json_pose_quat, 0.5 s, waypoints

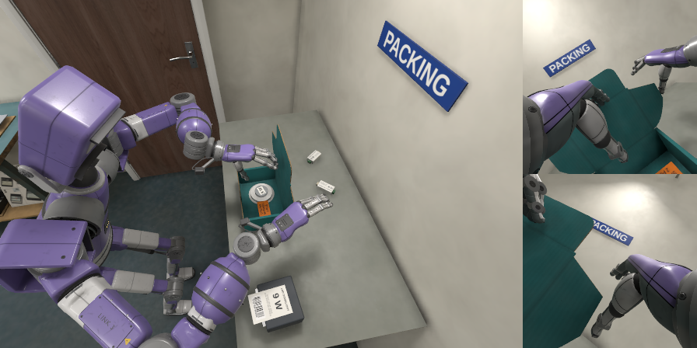R 698 -117 220, 77 29 -57, 54 19 82, 96, tips 15 -11 123, 21 105 124, 4 105 125, -13 106 122. L 569 48 234, 53 -15 -83, -82 14 -55, 96, tips 15 11 123, 21 -105 125, 4 -105 126, -12 -105 122. Base. Camera 521 -446 848, 7 62 -78, 99 -15 -4
{"right": {"position": [0.698, -0.117, 0.220], "rotation": [0.262, 0.508, 0.726, 0.382], "gripper": 0.096, "thumb": [0.015, -0.011, 0.123], "index": [0.021, 0.105, 0.124], "middle": [0.004, 0.105, 0.125], "ring": [-0.013, 0.106, 0.122]}, "left": {"position": [0.569, 0.048, 0.234], "rotation": [0.167, -0.611, 0.737, -0.236], "gripper": 0.096, "thumb": [0.015, 0.011, 0.123], "index": [0.021, -0.105, 0.125], "middle": [0.004, -0.105, 0.126], "ring": [-0.012, -0.105, 0.122]}, "base": [0.000, 0.000, 0.000]}

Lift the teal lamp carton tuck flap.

{"right": {"thumb": [0.016, -0.011, 0.123], "index": [0.021, 0.105, 0.125], "middle": [0.004, 0.106, 0.125]}, "left": {"position": [0.580, 0.066, 0.290], "rotation": [0.261, -0.526, 0.721, -0.368], "middle": [0.004, -0.105, 0.125]}}
